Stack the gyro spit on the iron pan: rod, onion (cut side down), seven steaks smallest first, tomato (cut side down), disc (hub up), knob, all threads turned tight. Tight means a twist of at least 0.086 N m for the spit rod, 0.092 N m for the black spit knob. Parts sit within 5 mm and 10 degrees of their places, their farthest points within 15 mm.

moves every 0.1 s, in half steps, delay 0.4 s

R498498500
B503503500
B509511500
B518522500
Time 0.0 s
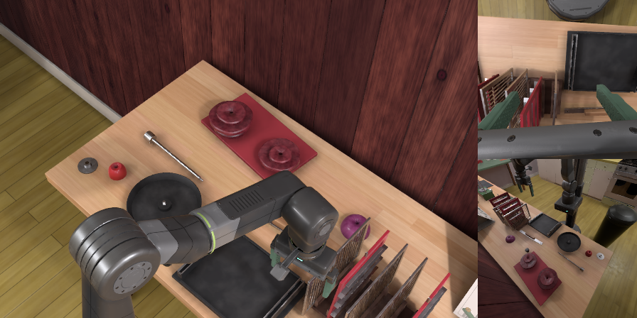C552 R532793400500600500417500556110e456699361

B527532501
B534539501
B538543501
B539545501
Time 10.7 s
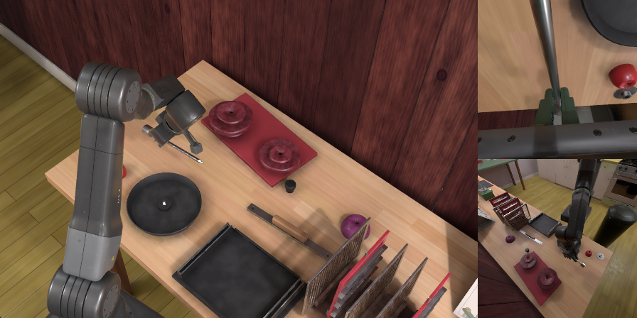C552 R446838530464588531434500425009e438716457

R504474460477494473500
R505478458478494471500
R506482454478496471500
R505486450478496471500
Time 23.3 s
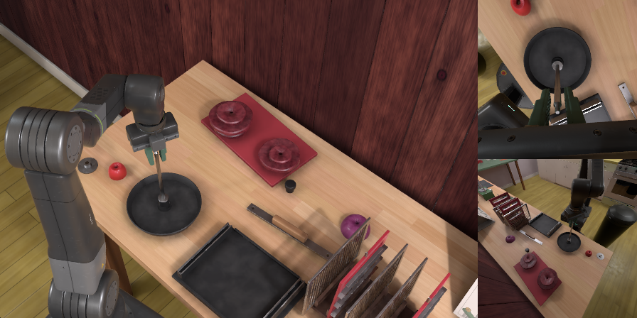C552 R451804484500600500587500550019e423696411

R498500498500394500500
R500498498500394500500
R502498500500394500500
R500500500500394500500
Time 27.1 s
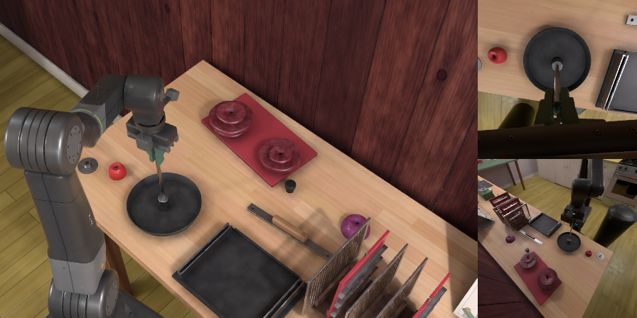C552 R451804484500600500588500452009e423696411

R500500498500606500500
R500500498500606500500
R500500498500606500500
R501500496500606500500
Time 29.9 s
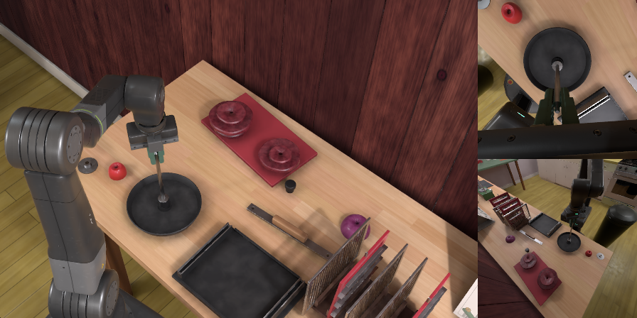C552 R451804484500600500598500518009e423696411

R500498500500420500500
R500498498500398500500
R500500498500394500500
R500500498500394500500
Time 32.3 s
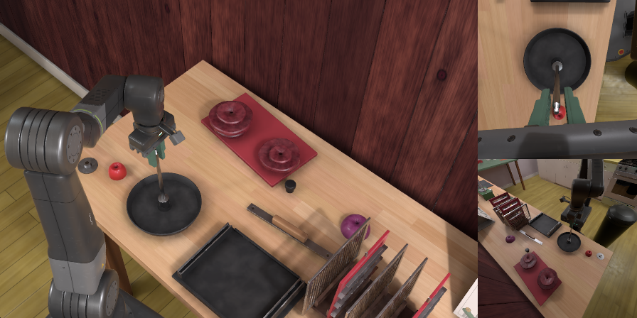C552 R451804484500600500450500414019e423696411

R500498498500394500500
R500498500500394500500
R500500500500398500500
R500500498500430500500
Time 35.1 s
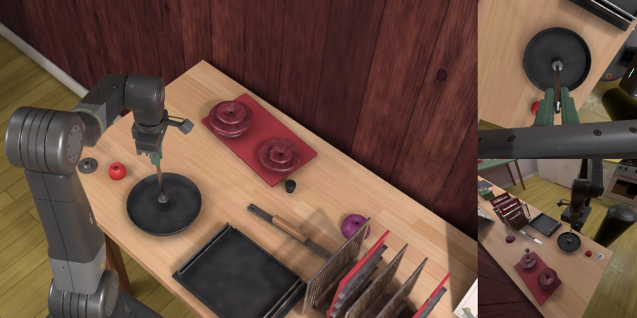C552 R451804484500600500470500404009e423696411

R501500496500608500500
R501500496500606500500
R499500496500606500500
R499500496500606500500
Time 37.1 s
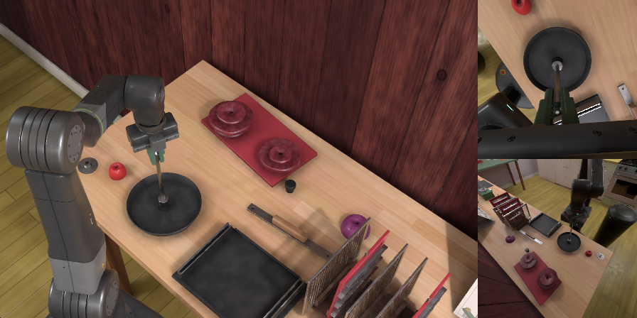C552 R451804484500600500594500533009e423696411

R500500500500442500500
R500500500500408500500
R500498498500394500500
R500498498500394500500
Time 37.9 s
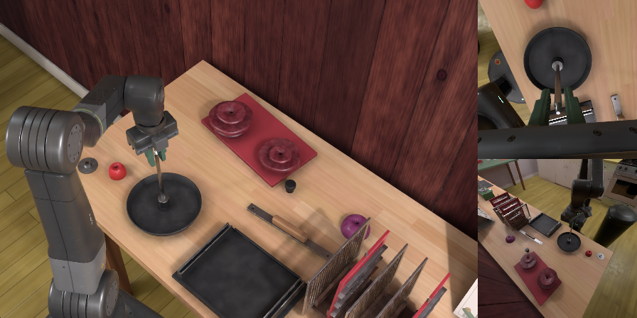C552 R451805484500600500575500567019e423696412

R500498498500394500500
R500500498500394500500
R500500500500392500500
R500500500500392500500
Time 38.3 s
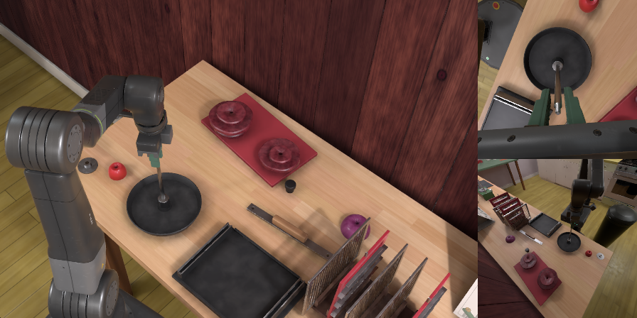C552 R451805484500600500503500600019e423696411

R500500498500394500500
R500500498500394500500
R500498498500394500500
R500498498500394500500
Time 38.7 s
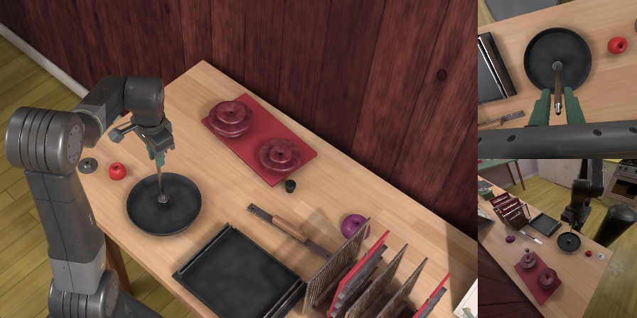C552 R451805484500600500429500571019e423696411

R500500500500394498500
R500500500500394498500
R500500498498394500500
R500498498500394500500
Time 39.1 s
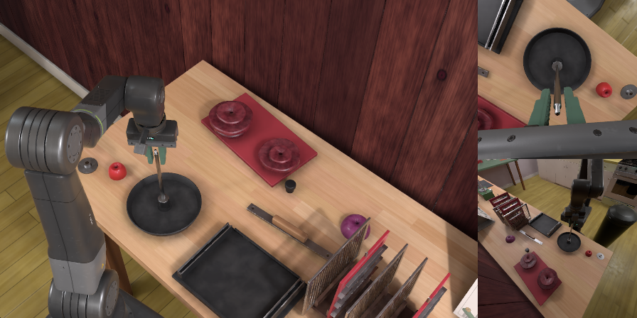C552 R451805484500600500400500497019e423696411

R500498500500394500500
R500500498500394500500
R500500500500394500500
R500500498500394500500
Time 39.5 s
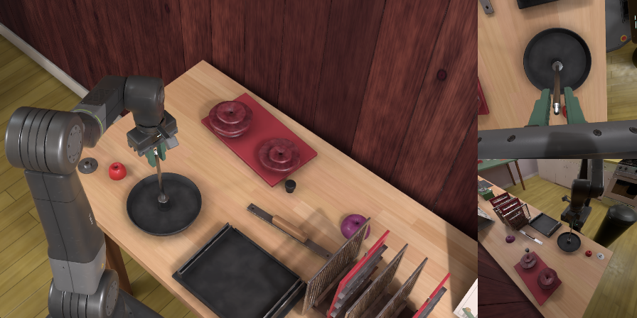C552 R451805484500600500433500425019e423696411

R500500498500394500500
R500500498500394500500
R500498500500392500500
R498498500500410500500
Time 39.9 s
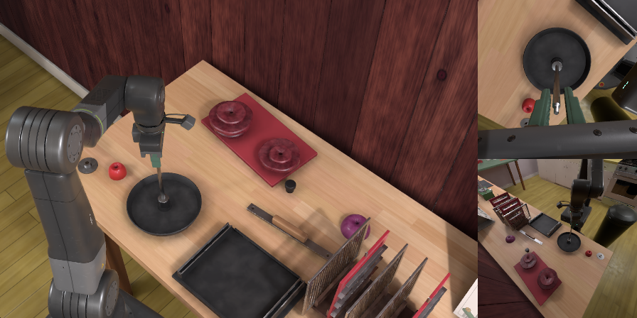C552 R451805484500600500508500400019e423696412

R500500500502452500500
R500500498
hold
hold
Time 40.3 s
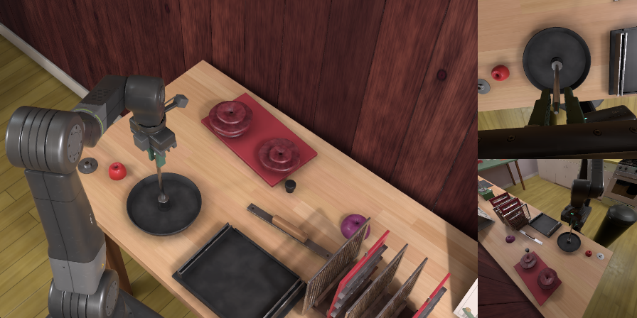C552 R451805484500600500579500438019e423696412

R500500500500500500481
hold
hold
R500498498
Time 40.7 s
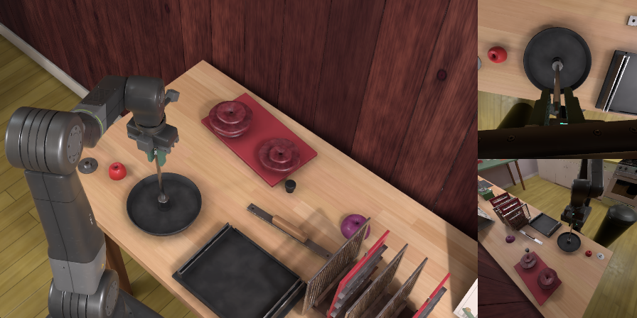C552 R451805484500600500590500456019e423696411

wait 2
R500498498500518500500
R500498498500558500500
R500498498500592500500
R500498498500604500500
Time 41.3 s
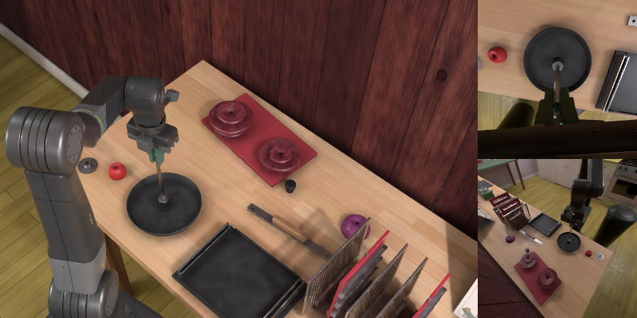C552 R451805484500600500590500456009e423696411

R500498498500606500500
R500498498500606500500
R500498498500606500500
R500498498500608500500
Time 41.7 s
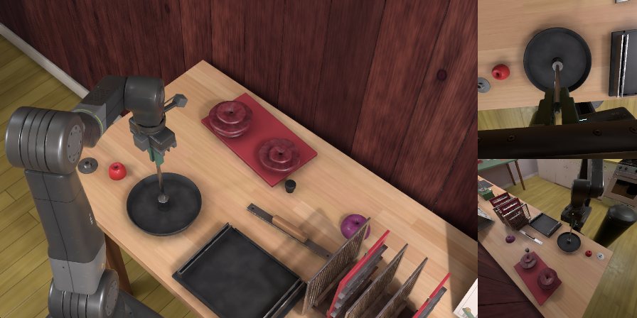C552 R451805484500600500566500425009e423696411

R501498496500608500500
R501498496500606500500
R501498496500606500500
R501498496500606500500
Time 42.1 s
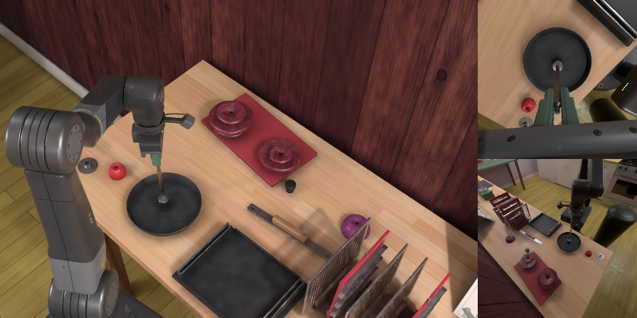C552 R451805484500600500491500400009e423696411

R501498496500606500500
R501498496502606500500
R501498496502606500500
R499498496502606500500
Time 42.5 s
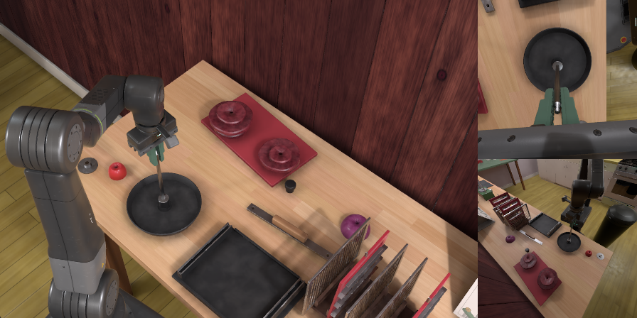C552 R451805485500600500421500439009e423696412

R499498496502608500500
R499498496502608500500
R499498496502606500500
R499498496502606500500
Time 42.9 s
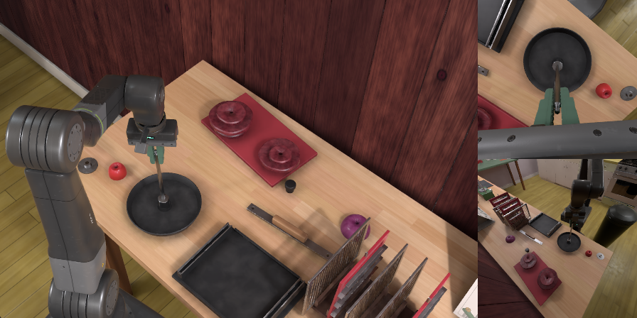C552 R451805485500600500401500515009e423696412

R499498496500606500500
R498500498500606500500
R498500498500606500500
R498500498500606500500
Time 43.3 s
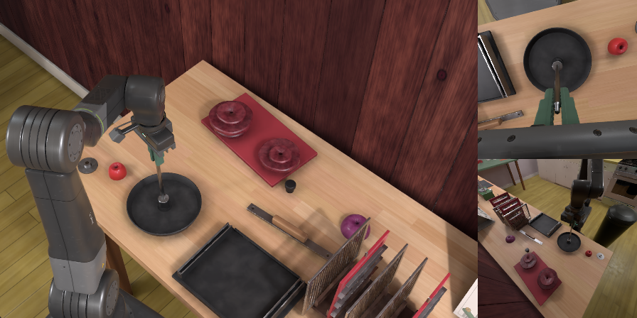C552 R451805485500600500444500583009e423696412

R498500498500606500500
R498500498500606500500
R498500498500608500500
R498500498500608500500
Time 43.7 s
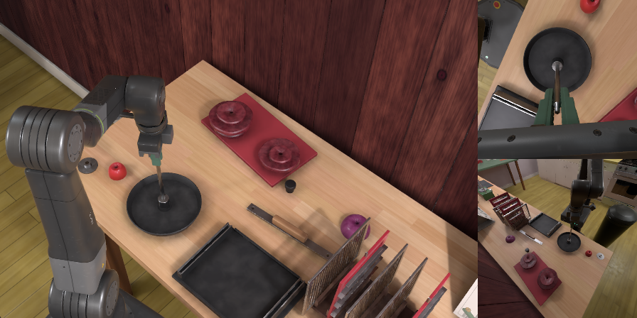C552 R451805484500600500521500598009e423696412

R500500498500590500510
R500500498500548500500
hold
hold
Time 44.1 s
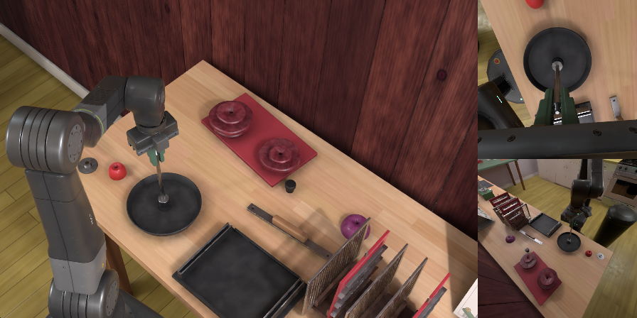C552 R451805484500600500586500551009e423696412

R500498500500482500500
R500498500500440500500
R500498498500408500500
R500500498500396500500
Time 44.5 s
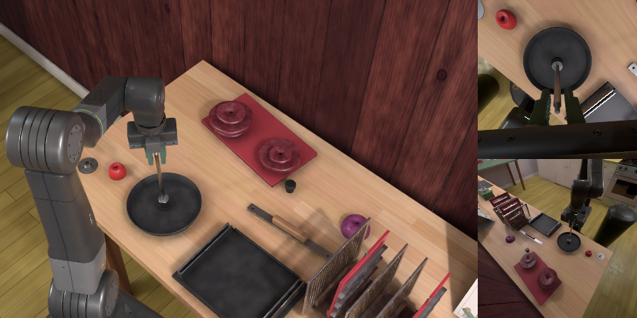C552 R451805484500600500599500512019e423696412

R500500498500394500500
R500500500500394500500
R500498500500394500500
R500498498500392500500
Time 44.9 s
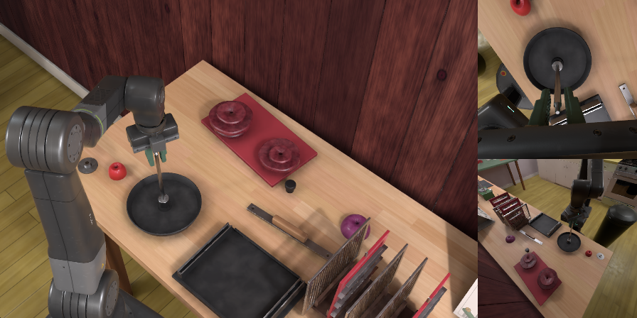C552 R451805484500600500587500550019e423696412

R500500498500392500500
R500500498500394500500
R498500500500394500500
R498500500500394500500
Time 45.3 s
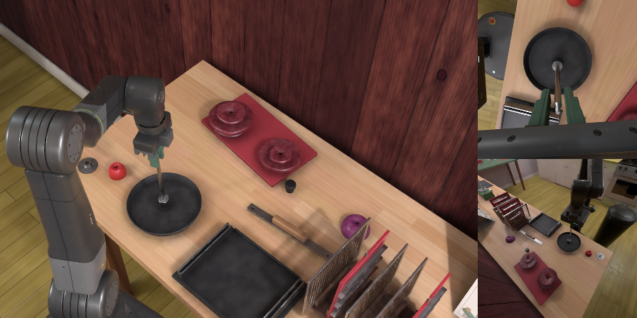C552 R451805484500600500523500597019e423696412

R500500498500394500500
R500498498500394500500
R500498498500394498500
R500500500500394498500
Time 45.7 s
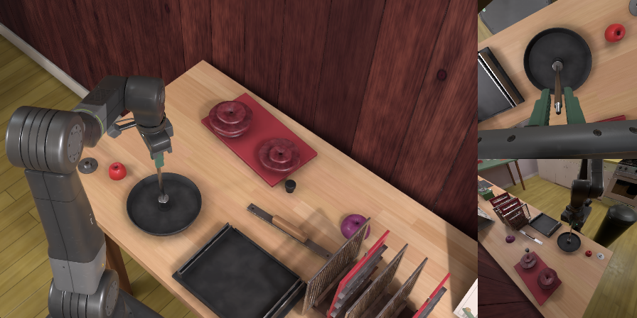C552 R451805484500600500445500583019e423696412

R500500500500394500500
R500498500500394500500
R500498498500394500500
R500500498500394500500
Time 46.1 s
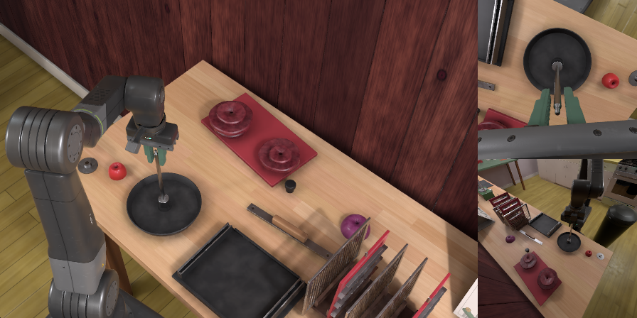C552 R451805484500600500402500517019e423696411

R500500498500394500500
R500500498500394500500
R500500498500394500500
R500500500500392498500
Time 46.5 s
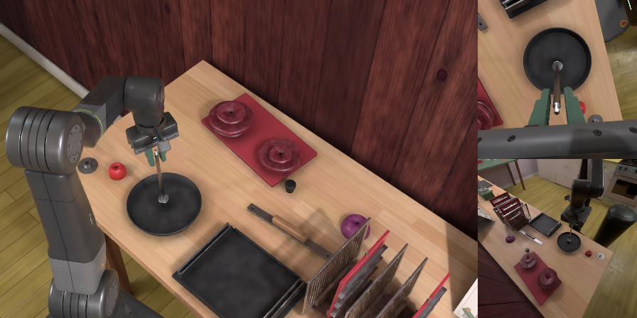C552 R451805484500600500420500440019e423696411

R500498500500392498500
R500498498500394500500
R500500498500394500500
R500500500500394500500
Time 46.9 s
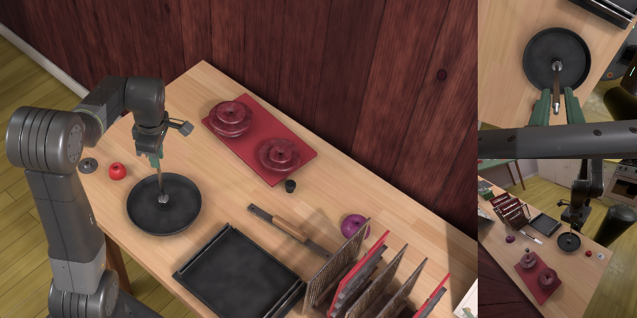C552 R451805484500600500488500401019e423696412

R500500500500410500500
R500498498500452500500
hold
hold
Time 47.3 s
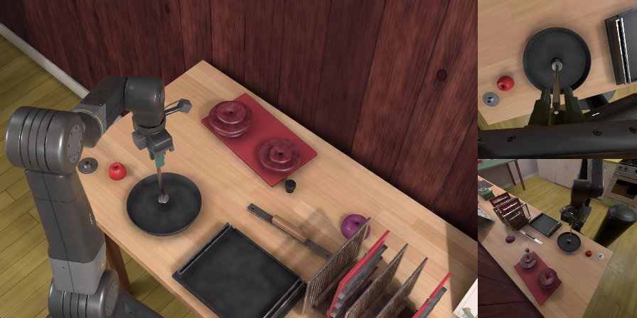C552 R451805484500600500564500423019e423696411

R500500500
hold
hold
R500500500
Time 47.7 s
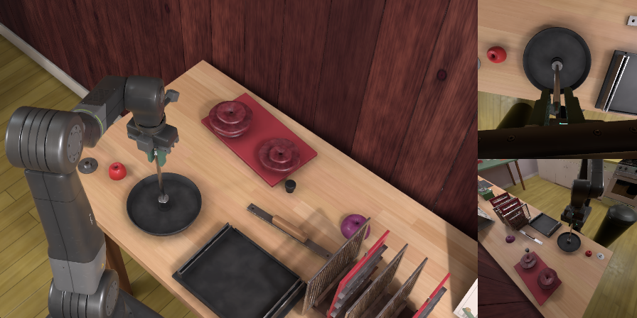C552 R451805484500600500590500456019e423696411

hold
R500500500
hold
hold
R500500498500500500481
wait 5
R500498500500516500500
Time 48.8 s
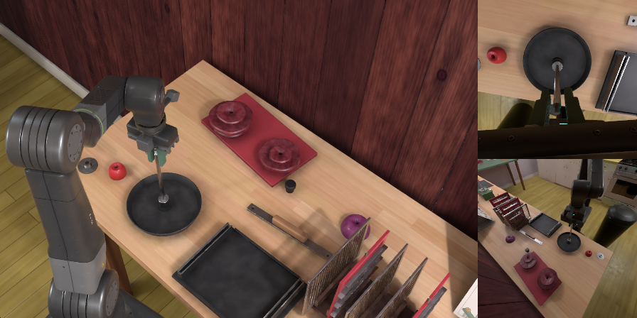C552 R451805484500600500590500456019e423696412

R500498500500558500500
R500500500500592500500
R500500500500604500500
R500500498500606500500
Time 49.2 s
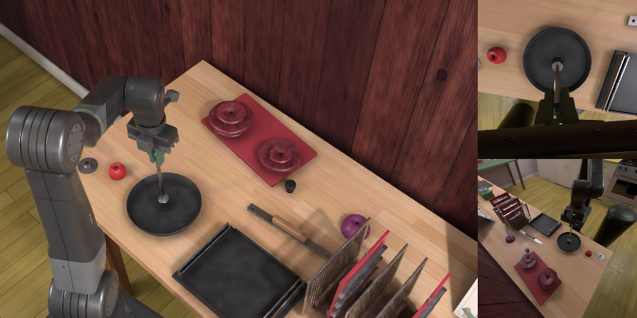C552 R451805484500600500590500456009e423696412

R500500498502606500500
R500500500500606500500
R500500500500604500500
R500500498502604500500
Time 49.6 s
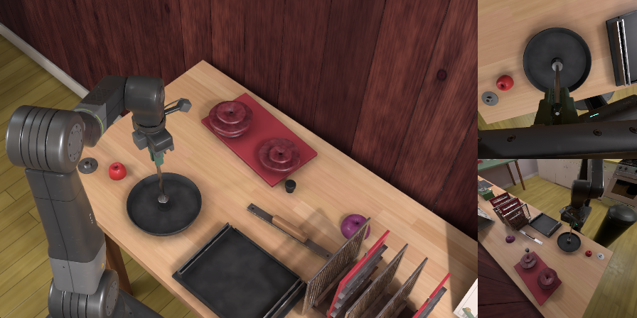C552 R451805485500600500549500413009e423696412

R500500500500606500500
R500500500500606500500
R500500498502606500500
R500500498502606500500
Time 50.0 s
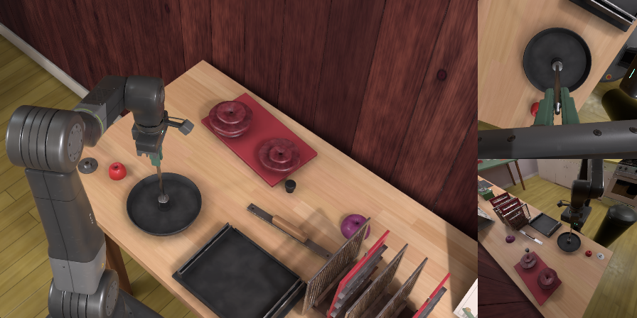C552 R451805484500600500471500404009e423696412

R500500500500606500500
R500500500500606500500
R500500498502606500500
R500500498502606500500
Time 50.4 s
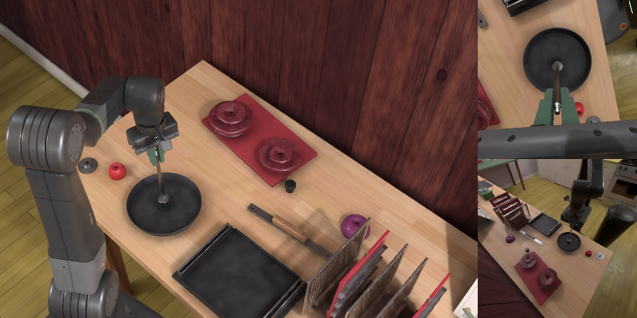C552 R451805484500600500411500455009e423696412

R500500498500608500500
R500500500500592500500
R500500500500550500500
hold
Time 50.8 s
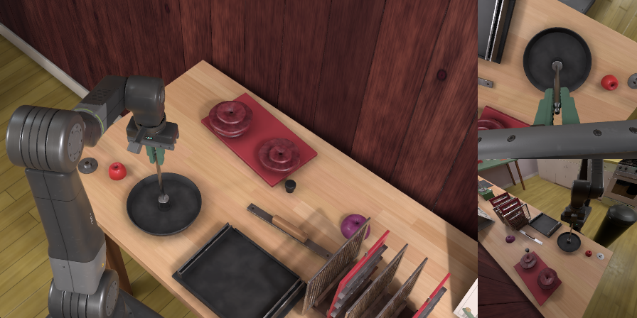C552 R451805485500600500406500533010e423696412

hold
R500500498500502500524
hold
hold
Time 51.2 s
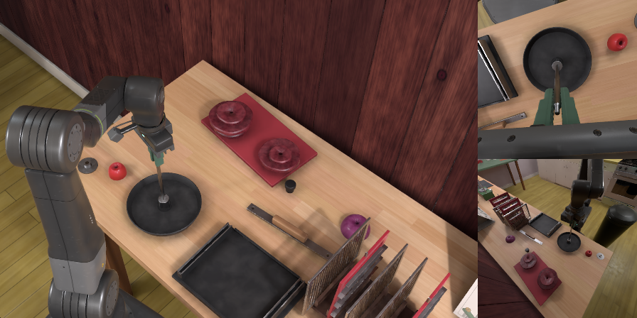C552 R451805485500600500442500581010e423696412

R500500500500500500500
hold
hold
R500498498
R500484498
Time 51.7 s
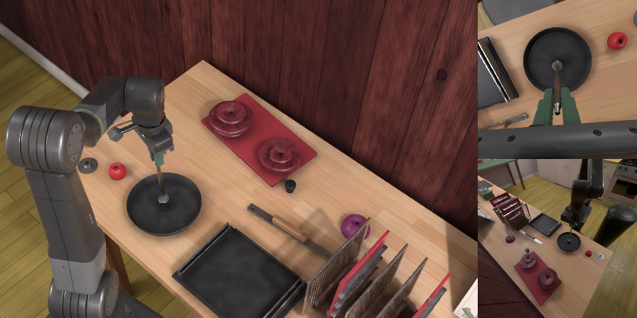C552 R451805484500600500442500582022e423696412

R500466498500500500540
R509446498500496502540
R524436495497492503540
R549466492492484509540
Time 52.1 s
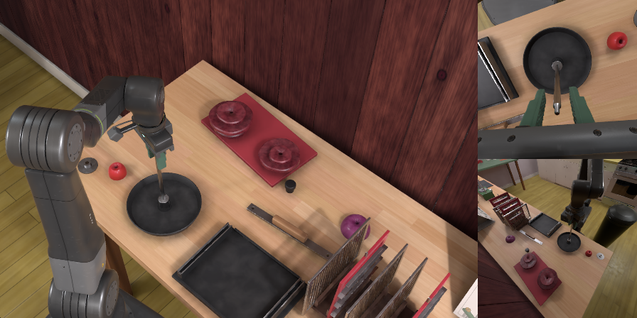C552 R451805485500600500442500582033e423696412

R573510491489474512531
R590536492487470514500
R590538489485470513500
R589538486485470511500
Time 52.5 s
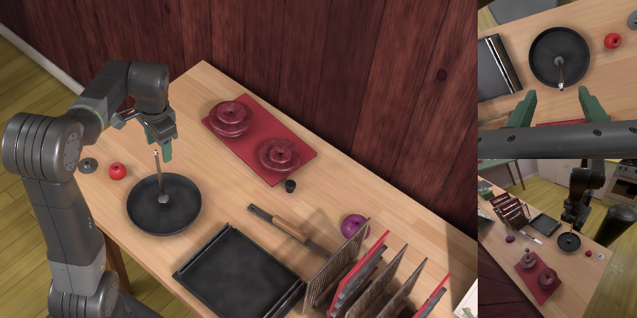C552 R454794484498600499439500579070e422696407

R589538486486470509500
R590536489484468509500
R590536489484468509500
R591536487484470507500
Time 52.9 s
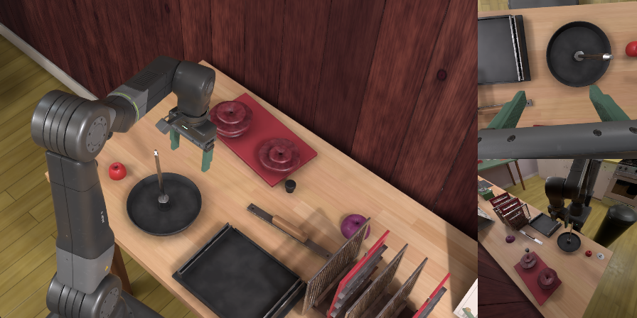C552 R474801482489599487423500563090e431699421

R591536485483470504500
R591536487483470504500
R591536487481470504500
R591534485481468502500
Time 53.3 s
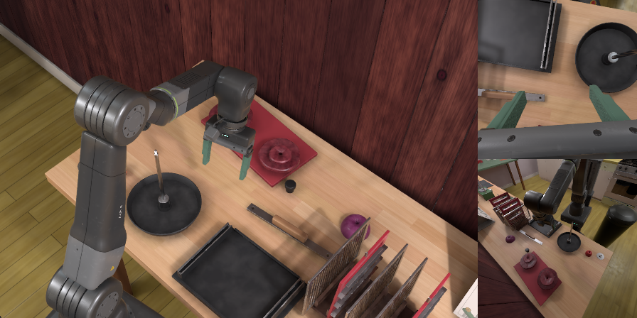C552 R494809480486595472410499543090e445706436

R593534487481468502500
R593534487482470500500
R594536489482470498500
R594534489482468498500
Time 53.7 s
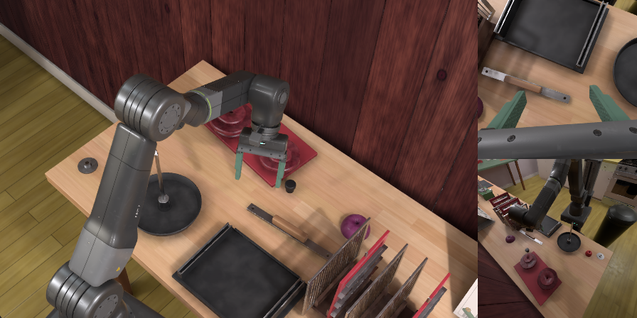C552 R515817477490590457402500521090e459717448

R594534489482468498500
R594534489482468496500
R594534489481468494500
R592532491483470492500
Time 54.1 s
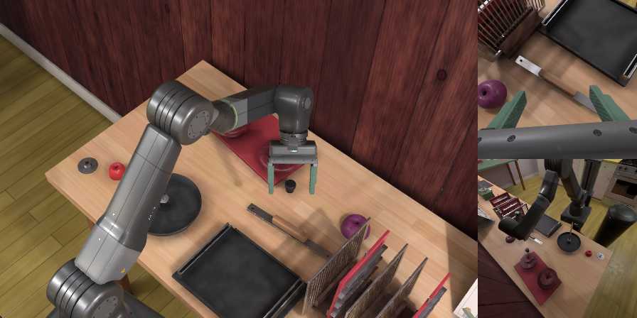C552 R536825474501582443400500498090e471730456

R587530494485472493500
R571522495487476493500
R554516495489480494500
R541512499493484494500
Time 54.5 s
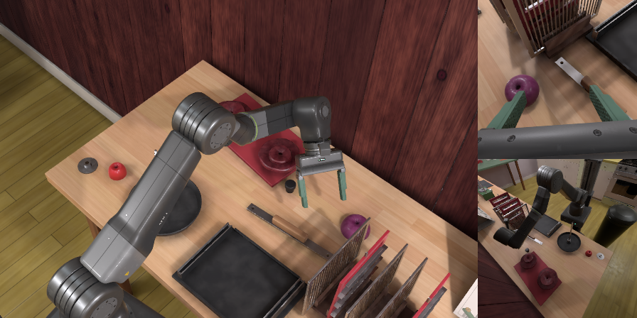C552 R557833472517573434403499474090e482744462

R531510498495488495500
R518504500
hold
hold
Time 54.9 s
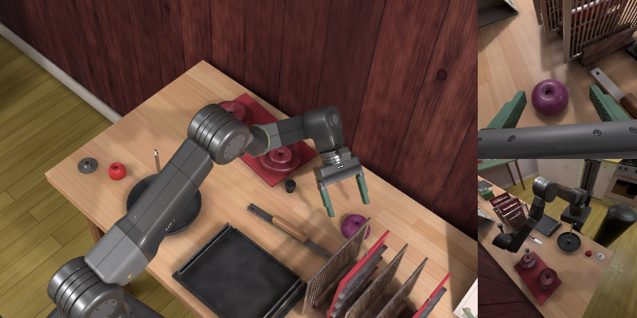C552 R572838470531566431409499459090e489755463

hold
hold
hold
R496496499
hold
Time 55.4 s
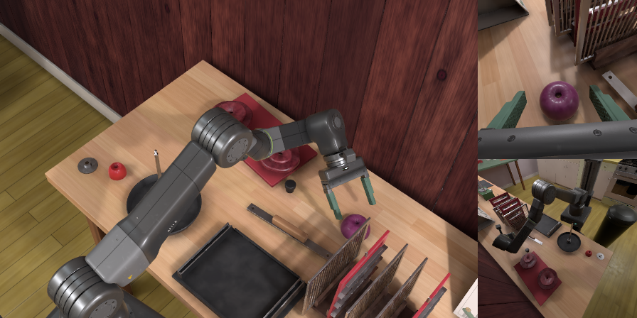C552 R576840471534564432411500455090e491758464

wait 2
R499512496
R502526490
R507536487
R507540487
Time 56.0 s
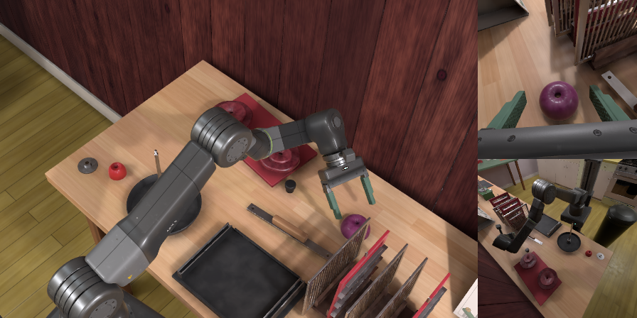C552 R575839471534564432411500455090e491757464

R505542487
R505536487
R502524490
R499516494
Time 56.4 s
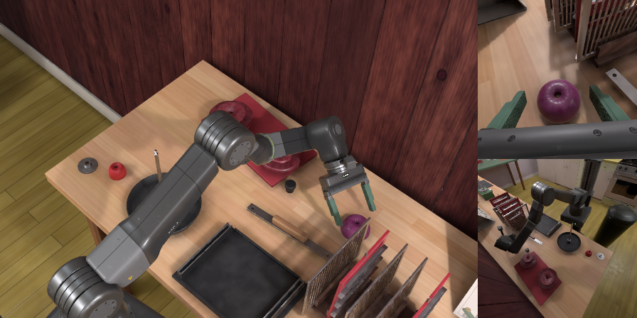C552 R577846469534564432411500455090e492760464

R499506496
hold
hold
R498498500500500500497
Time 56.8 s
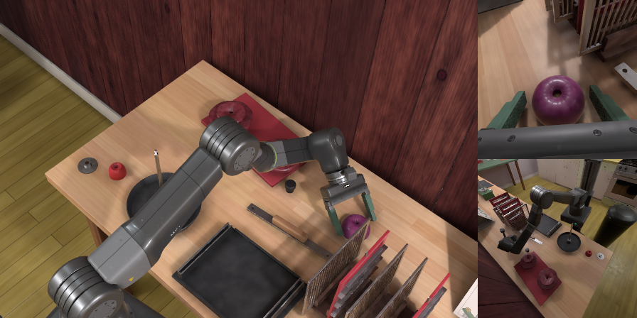C552 R578853466534564432411500455090e495764464

hold
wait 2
R498498500500500500497
hold
R498498500500500500497
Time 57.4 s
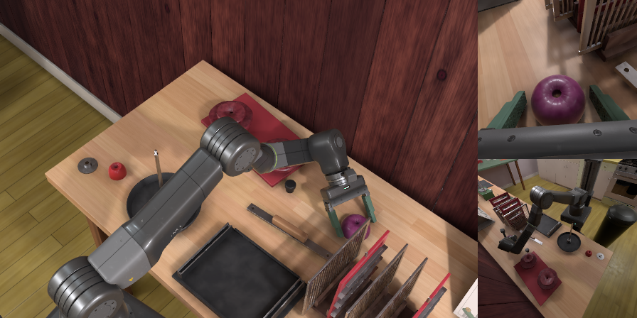C552 R578854466534564432411500455090e495765464

hold
R498498500500500500497
hold
R496498499500500498497
